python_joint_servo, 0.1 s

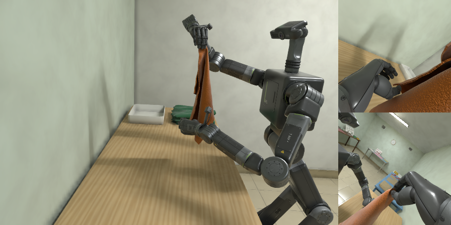R joints 103 24 -52 66 138 -88 -39, 415 -31 632, -13 48 -86, -23 83 50, 0, tips 16 48 121, 16 60 125, 4 55 124, -12 53 122, -28 55 109. L joints 28 33 -42 107 76 -24 54, 458 -14 261, -10 -98 -14, -100 10 0, 29, tips 15 -25 124, 21 -69 125, 4 -69 125, -12 -70 122, -28 -72 109. Torso joints 377. Base. Camera 535 1233 678, 2 -96 -29, -100 -4 5
right.servo_j([1.800, 0.426, -0.906, 1.157, 2.405, -1.534, -0.686])
right.gripper.move(0.000)
right.move_thumb(0.016, 0.048, 0.121)
right.move_index(0.016, 0.060, 0.125)
right.move_middle(0.004, 0.055, 0.124)
right.move_ring(-0.012, 0.053, 0.122)
right.move_little(-0.028, 0.055, 0.109)
left.servo_j([0.488, 0.584, -0.730, 1.873, 1.326, -0.421, 0.941])
left.gripper.move(0.029)
left.move_thumb(0.015, -0.025, 0.124)
left.move_index(0.021, -0.069, 0.125)
left.move_middle(0.004, -0.069, 0.125)
left.move_ring(-0.012, -0.070, 0.122)
left.move_little(-0.028, -0.072, 0.109)
torso.move(0.377)
base.move(0.000, 0.000, 0.000)

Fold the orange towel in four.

right.servo_j([1.800, 0.425, -0.906, 1.155, 2.405, -1.535, -0.687])
right.move_thumb(0.020, 0.074, 0.105)
right.move_index(0.019, 0.038, 0.116)
right.move_middle(0.004, 0.049, 0.120)
left.servo_j([0.488, 0.537, -0.738, 1.864, 1.240, -0.429, 0.997])
left.move_thumb(0.015, -0.024, 0.124)
left.move_index(0.021, -0.068, 0.125)
left.move_middle(0.004, -0.068, 0.125)
